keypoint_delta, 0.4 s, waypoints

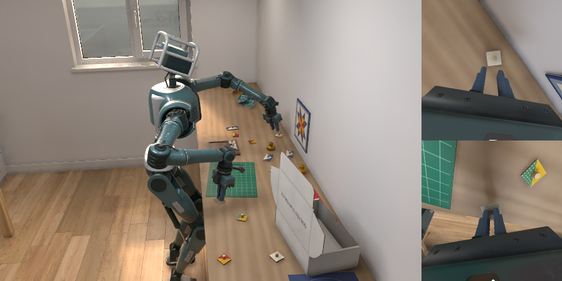R 15 956 1388, -15 98 -10, 54 0 -84, 10. L 374 960 2125, 28 93 25, 68 0 -73, 24. Base. Camera 1026, -1 44 90, 100 3 0

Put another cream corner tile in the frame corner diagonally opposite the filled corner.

R526502606489497493472497507 L521510505503497516497497510 B500500500
